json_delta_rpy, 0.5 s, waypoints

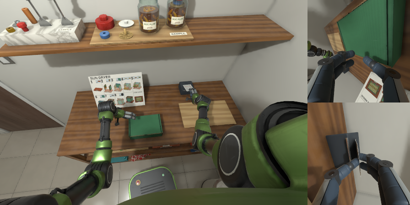R 680 -505 111, 96 -14 -26, 26 -4 97, 0, tips 0 -6 145, 12 7 147, -12 8 147. L 532 29 139, -11 -75 -65, 37 58 -73, 19, tips 0 18 145, 12 -17 146, -12 -17 146. Base. Camera 103 -19 939, 54 -14 -83, -25 -97 0

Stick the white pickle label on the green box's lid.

{"right": {"position": {"x": -49.4, "y": 80.5, "z": 47.1}, "rotation": {"roll": 0.0, "pitch": -0.1, "yaw": 0.0}, "thumb": {"thumb_x": 0.0, "thumb_y": 8.6, "thumb_z": -3.6}, "index": {"index_x": 0.0, "index_y": -7.5, "index_z": -2.7}, "middle": {"middle_x": 0.0, "middle_y": -6.9, "middle_z": -2.9}}, "left": {"position": {"x": -1.6, "y": -5.0, "z": -3.1}, "rotation": {"roll": 0.7, "pitch": 8.6, "yaw": 6.7}, "grip": 0.09, "thumb": {"thumb_x": 0.0, "thumb_y": -4.3, "thumb_z": -0.5}, "index": {"index_x": 0.0, "index_y": 3.5, "index_z": -0.5}, "middle": {"middle_x": 0.0, "middle_y": 3.8, "middle_z": -0.2}}, "base": {"forward": -0.1, "left": 0.0, "turn_left": 0.0}}
